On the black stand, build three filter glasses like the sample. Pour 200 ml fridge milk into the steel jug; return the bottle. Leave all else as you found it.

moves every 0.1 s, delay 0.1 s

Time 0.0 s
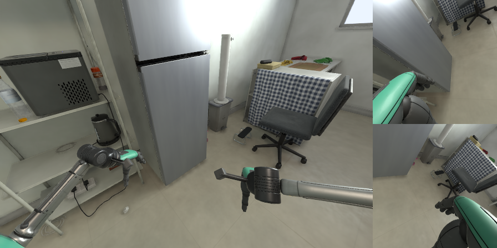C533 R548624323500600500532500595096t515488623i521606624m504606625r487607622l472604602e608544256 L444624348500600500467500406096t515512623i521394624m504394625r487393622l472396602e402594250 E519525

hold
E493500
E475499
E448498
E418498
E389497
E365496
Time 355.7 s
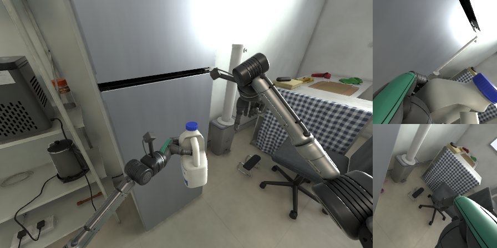C532 R554569363500600500561500579096t515488623i524606624m506607625r490540566l479539560e581568287 L509593355594519527530488405062t514495625i520418626m504417626r487414622l472412609e427604250 E500524

hold
B500500499
B500496493
B499490480
B498483466
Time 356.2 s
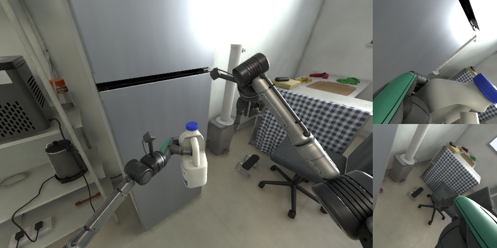C532 R554569363501600500561499579096t515488623i524606624m506607625r490540566l479539560e583568287 L509593355594519527530487405062t514495625i520418626m504417626r487414622l472412609e428604250 E500524

B497477453
Lt513461493m500513497r500505500 B497472442
B496468433
B495465428
B495464426
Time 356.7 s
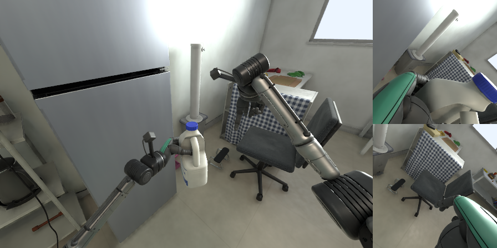C532 R554569363500600500561500579096t515488623i524606624m506607625r490540566l479539560e582568286 L509593355594519527529487405062t515495625i520418625m503417626r487414622l472412609e427604250 E500524

B495464426
B495466429
B496469435
Lt510461494 B497474444
L497496498499500499500 B498479456
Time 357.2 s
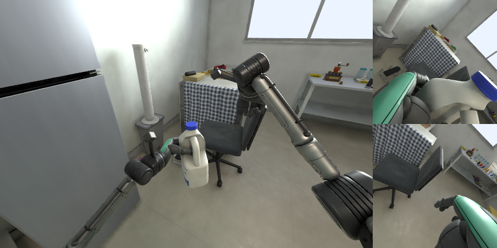C532 R554569363500600500561500579096t515488623i524606624m506607625r490540566l479539560e581568287 L509593355594519527530488405062t516495625i520418625m503417626r487415622l472413609e426604250 E500524

B498485469
B499492483
B501496491
B503494487
B506488474
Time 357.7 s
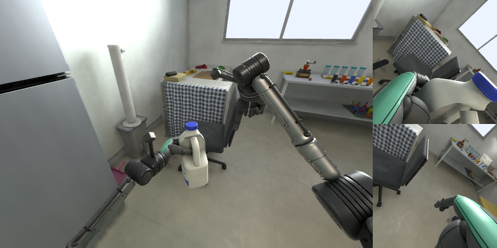C532 R554568363500600500561499579096t515488623i524606624m506607625r490540566l479539560e583568287 L509593356594518527530488405062t514495625i520418625m503417626r487414622l472413609e428604250 E500524

L503497500 B509482459
B512476447
B513471437
B514468430
B515467426
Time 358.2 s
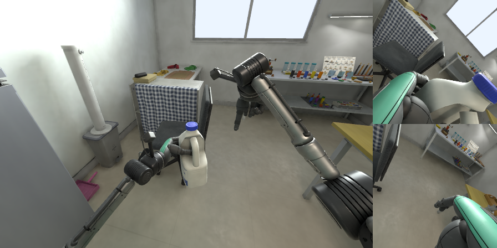C532 R554569363500600500561500579096t515488623i524606624m506607625r490540566l479539560e582568286 L509593355594519527529487405062t514495625i520418625m503417626r487414622l472412609e427604250 E500524

B515466425
B515467427
B514470432
B513473440
B511477450
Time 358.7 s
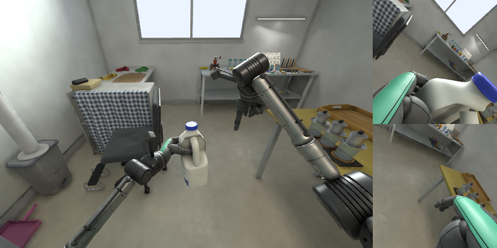C532 R554569363500600500561500579096t515488623i524606624m506607625r490540566l479539560e578568287 L509593355594519527529488405062t514495625i520418625m503417626r487414622l472412609e424604247 E500524

B508483462
B505490476
B502496489
Lt510461494l499500500 B504498491
B508495481
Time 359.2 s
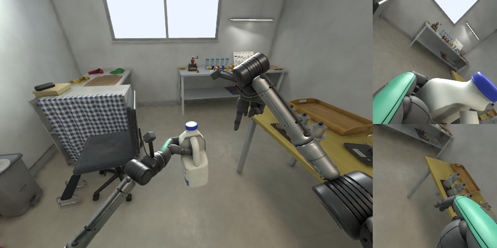C532 R554569363500600500561500579096t515488623i524606624m506607625r490540566l479539560e582568287 L509593356594519527530488405062t514495625i520418625m503417626r487414622l472412609e427604251 E500524

B515491466
B520487452
B525483441
B528480434
B530480429
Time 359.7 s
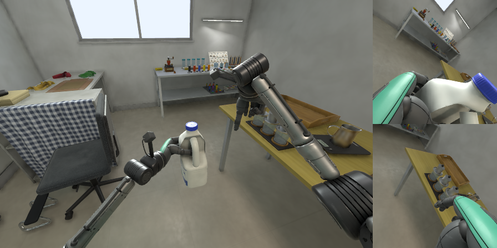C532 R554569363500600500561500579096t515488623i524606624m506607625r490540566l479539560e582568287 L509593355594519527529487405062t514495625i520418625m503417626r487414622l471412609e427604250 E500524

B531480426
B531479425
B529480429
B526482436
B523485446
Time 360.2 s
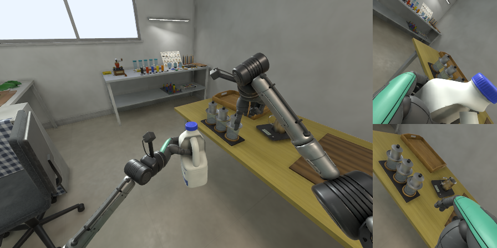C532 R554569363500600500561500579096t515488623i524606624m506607625r490540566l479539560e581568286 L509593355594519527529487405062t514495625i520418625m503417626r487414622l471412609e426604249 E500524

B518488457
B513492470
B507496484
B504499492
B506501487
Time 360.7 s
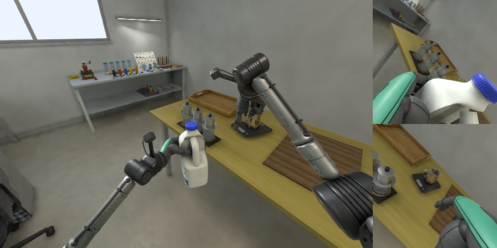C532 R554569363500600500561500579096t515488623i524606624m506607625r490540566l479539560e581568286 L509593355594519527530487405062t514495625i520418625m503417626r487414622l471412609e426604250 E500524

B513501473
B520500459
B527499448
B532499439
B534499433
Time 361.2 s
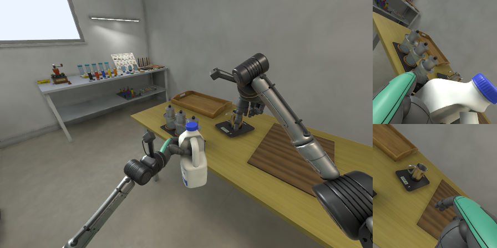C532 R554569363500600500561500579096t515488623i524606624m506607625r490540566l479539560e581568287 L509593356594519527529488405062t514495625i520418625m503417626r487414622l471412609e427604250 E500524

B535499429
B536499427
B536499428
B534499432
B530499439
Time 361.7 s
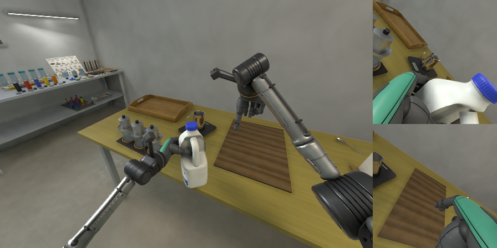C532 R554569363500600500561500579096t515488623i524606624m506607625r490540566l479539560e582568286 L509593355594519527529487405062t514495625i520418625m503417626r487414622l471412609e427604250 E500524

B525499449
B520500460
B514500473
B507500486
B504501494
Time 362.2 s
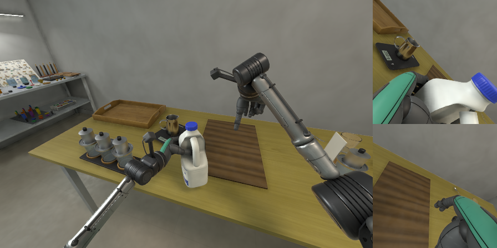C532 R554569363500600500561500579096t515488623i524606624m506607625r490540566l479539560e581568286 L509593355594519527529487405062t514495625i520418625m503417626r487414622l471412609e427604249 E500524

B507505491
B514509482
B522512473
B528514466
B533517460
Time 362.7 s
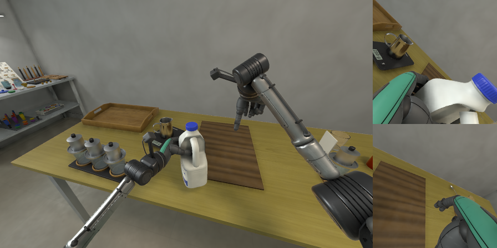C532 R554569363500600501561499579096t515488623i524606624m506607625r490540566l479539560e582568287 L509593356594519527530488405062t514495625i520418625m503417626r487414622l471412609e427604250 E500524

B535518456
B536519454
B536518454
B534518457
Lt510462494l501501500 B531516461
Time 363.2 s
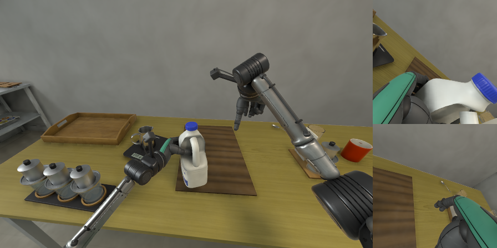C532 R554569363500600500561500579096t515488623i524606624m506607625r490540566l479539560e582568287 L509593355594519527529487405062t514495625i520418625m503417626r487414622l471412609e427604250 E500524

B526514466
B521511473
B514508482
B507504492
hold
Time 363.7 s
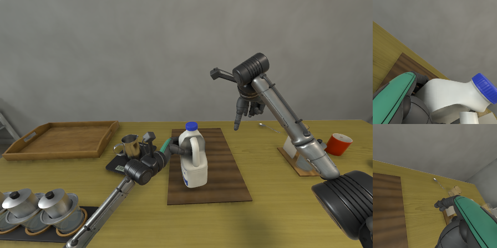C532 R554569363500600500561500579096t515488623i524606624m506607625r490540566l479539560e582568286 L509593355595519527529487405062t513495625i520418625m503417626r487414622l472412608e427604249 E500524

hold
hold
hold
hold
hold
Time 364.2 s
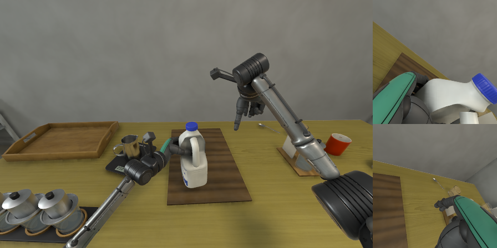C532 R554569363500600500561500579096t515488623i524606624m506607625r490540566l479539560e581568287 L509593355594519527529487405062t513495625i520418625m503417626r487414622l472412608e427604250 E500524

hold
hold
hold
hold
hold
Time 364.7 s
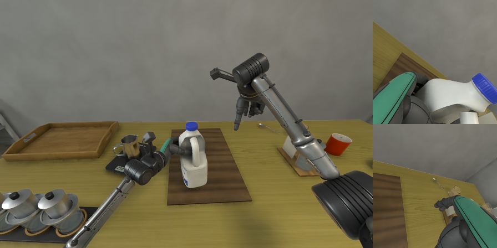C532 R554569363500600500561500579096t515488623i524606624m506607625r490540566l479539560e581568287 L509593356594519527529488405062t513495625i520418625m503417626r487414622l472412608e427604250 E500524

hold
hold
hold
hold
hold
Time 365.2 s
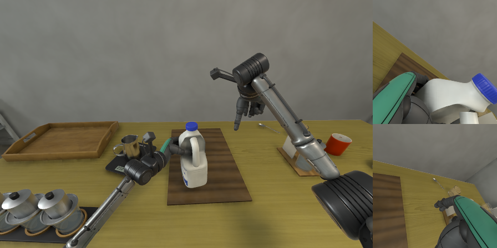C532 R554569363500600500561500579096t515488623i524606624m506607625r490540566l479539560e581568287 L509593356594519527529488405062t513495625i520418625m503417626r487414622l472412608e427604250 E500524

hold
Lt512461494l499502500
hold
hold
hold
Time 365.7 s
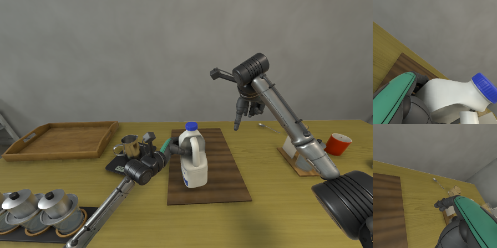C532 R554569363500600500561500579096t515488623i524606624m506607625r490540566l479539560e581568287 L509593356594519527529488405062t514495625i520418625m503417626r487414622l471413608e427604250 E500524

Ll500503501
hold
hold
Lt510461494l501501500
hold
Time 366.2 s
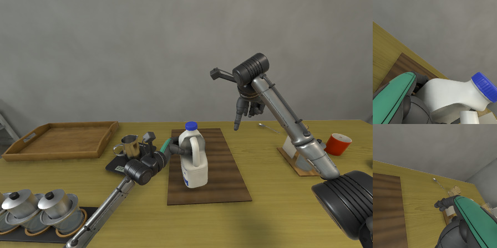C532 R554569363500600500561500579096t515488623i524606624m506607625r490540566l479539560e581568287 L509593356594519527529488405062t514495625i520418625m503417626r487414622l471414609e427604250 E500524

hold
hold
hold
hold
hold
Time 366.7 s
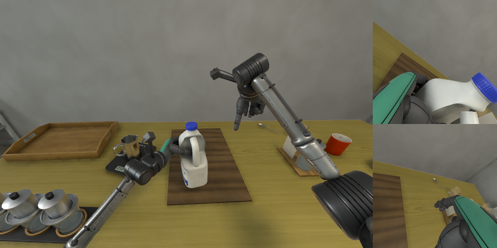C532 R554569363500600500561500579096t515488623i524606624m506607625r490540566l479539560e581568287 L509593356594519527529488405062t514495625i520418625m503417626r487414622l471413608e427604250 E500524

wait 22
Lt509462494
hold
hold
hold
hold
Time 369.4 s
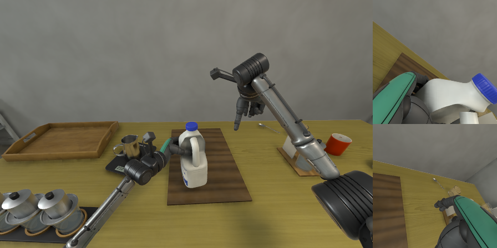C532 R554569363500600500561500579096t515488623i524606624m506607625r490540566l479539560e581568287 L509593356594519527529488405062t513495625i520418625m503417626r487414622l471413608e427604250 E500524

hold
hold
hold
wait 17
Lt511462494r500505499l500502501
hold
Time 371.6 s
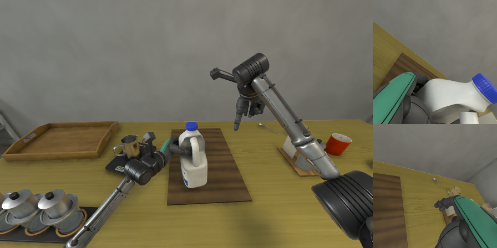C532 R554569363500600500561500579096t515488623i524606624m506607625r490540566l479539560e581568287 L509593356594519527529488405062t513495625i520418625m503417626r487414622l471413608e427604250 E500524

hold
hold
Ll500501500
hold
hold
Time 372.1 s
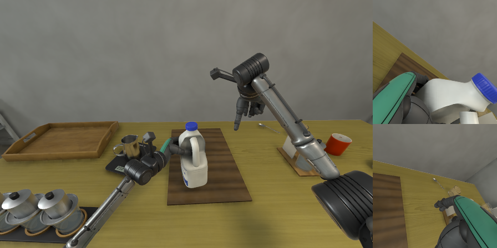C532 R554569363500600500561500579096t515488623i524606624m506607625r490540566l479539560e581568287 L509593356594519527529488405062t514495625i520418625m503417626r486414622l471413609e427604250 E500524

hold
hold
hold
hold
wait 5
R491498497500501500500t500510501i500492501m500495500e506489502 L494500500500500502500
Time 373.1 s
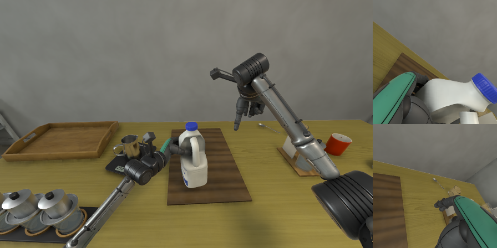C532 R554569363500600500561500579096t515488623i524606624m506607625r490540566l479539560e581568287 L509593356594519527529488405062t514495625i520418625m503417626r486414622l471413609e427604250 E500524

R480498495500503500500t500516501i500487501m500489500e511476505 L489503502501499503500
R468498492500506500500t500517502i500485501m500487501e510463509 L483507504502498505500
R458499489500508500500t500508501i500488500m500487501e501457511 L482509504503498505500
R454498488500508501500t500506500i500495500m500488500e490456512 L487510503502499504500
R452497488500508501500i500495500m500495500e480458512 L495510500
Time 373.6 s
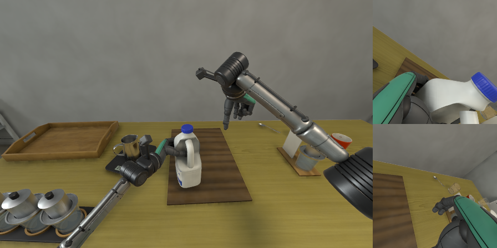C532 R539569360501600500568499573071t516504625i524588625m506592626r490540566l479539560e583550292 L502598358592524530532495406062t514495625i520418625m503417626r486414622l471413609e422603249 E500524

R453498488500509501500t499503500m500495500e472463511 L500509498
R453498488500509501500t500506500i500495500m500497500r500500499l500500499e466468509 L500507498
R453497489500508500500t500501500i500499500m500498500r500500499e461472506 L500504499
R455498489500508500500r501500500e461477503 L499505499t509462494r500506500l501501500
R464498491500506501500r500500501e468485501
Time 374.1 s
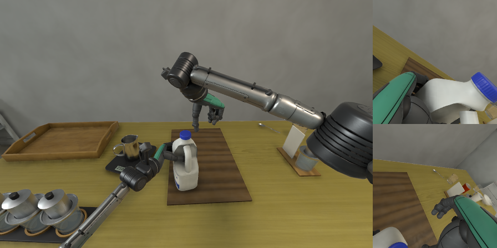C532 R514568355501600500579499562060t515510624i524584625m506585625r490540566l479539559e564533296 L502604358592525530532495405062t515495625i520418625m503417626r486415622l471413609e422604248 E500524

R476499493500504501500l500500501e475491501
R488498497500502500500e488495499
Re495498500
Lt506462494m501512498l501505501
hold
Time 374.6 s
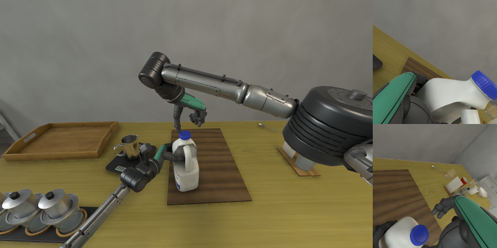C532 R505568352500600500582500557062t515509624i524585625m506585625r490540567l478539560e557530296 L502604358592525530532495405062t517495625i520418625m503417626r486416622l472414609e422604249 E500524

Lt504462494l500503501
hold
R500500500 L500500500
R499501501 Lt502462494r501505500l501500500
hold
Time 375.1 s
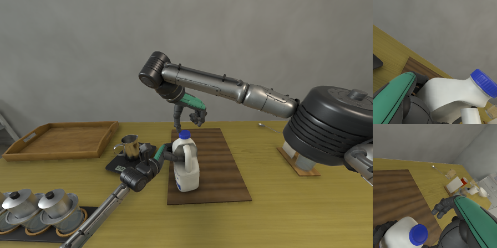C532 R505568353500600500582500557062t515509624i524585625m506585625r490540567l478539560e557531296 L502604358592525530532495405062t518495625i520418625m503418626r486416622l472416609e422604249 E500524

hold
L499500500t500462494
hold
L500500499501500500500
L500501498502500501500
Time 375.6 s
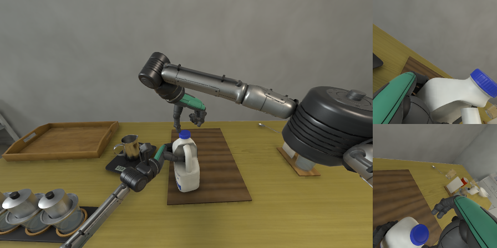C532 R505568353500600500582500557062t515509624i524585625m506585625r490540567l478539560e557531296 L502604358592525530532495406062t518495625i520418625m503418626r487417622l473415609e422604248 E500524

L501501497503500502500t499462494m501511498
L502501496503500503500
L501501497502500502500
L501501498
Lt498462494i501522497l499500500
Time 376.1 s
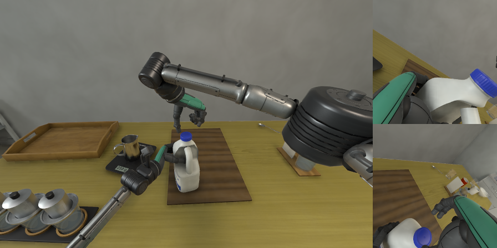C532 R505568353500600500582500557062t515509624i524585625m506585625r490540567l478539560e557531296 L502604357591526532533500405062t517495625i520418625m504417626r487416622l473415609e423605247 E500524

hold
hold
Lt497463494r501505499e496498501
Le491494504
Le487491506
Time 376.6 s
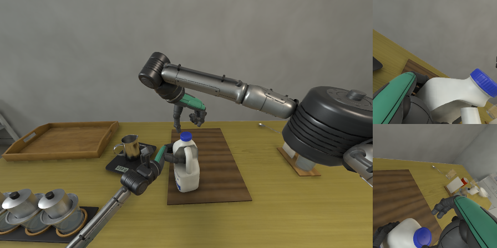C532 R505568353500600500582500557062t515509624i524585625m506585625r490540567l478539560e557530296 L502604357591526531533500405062t517495625i521418626m504417626r487416622l472414609e422604248 E500524

Lt496463493m501512497l501501500e487491507
Le490493505
hold
hold
R500500498t500501500m500499500
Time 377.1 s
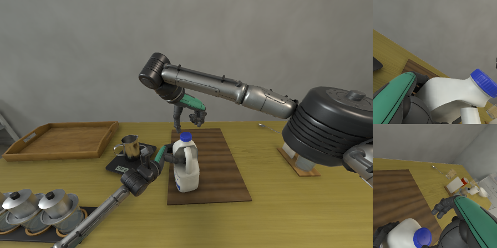C532 R505568353500600500582500557062t515509624i524585625m506585625r490540567l478539560e557531296 L502604357591526531533500405062t517494625i521418626m504417626r488415622l473414609e417601250 E500524

R498504495e500497500 Lt495463494r500505500
R496509492t500511500i500495500m500495499r500500498l501500499e502495499
R497512492t500503500i500498500m500498500r500500499l501500500e503495499
R498513494t500507500i500496500m500496500e502495499
R499514497t501517497i499490499m500490498r500500498l500500498e501496499
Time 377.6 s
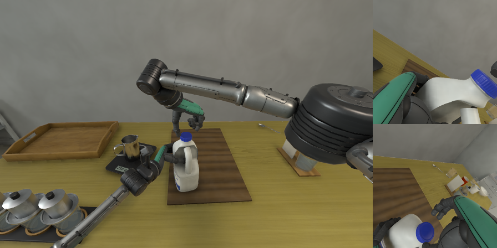C532 R503573350500600501582499557053t515514624i524582625m506582625r490540566l479539559e558529296 L502604357591526531532500405062t516494625i521418626m504417626r488415622l473414609e417600250 E500524

R499512499t500499500i500498500m500498500r500500501l500500501e499499500
R500507499i500501500r500500501l500500501
R501502500t499489501m500505501l500500501
Rt500495500
hold
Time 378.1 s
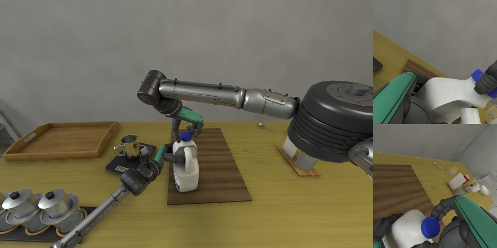C532 R503577350500600500582500557052t515514624i524580625m506580625r490540566l479539560e558528296 L502604357591526531532499405062t516494625i521418626m504417626r488415622l473414609e417600250 E500524

hold
hold
Rt500507500i500495500m500495500
Rt500512500i500489500m500489500
Rt500513500i500488500m500488500
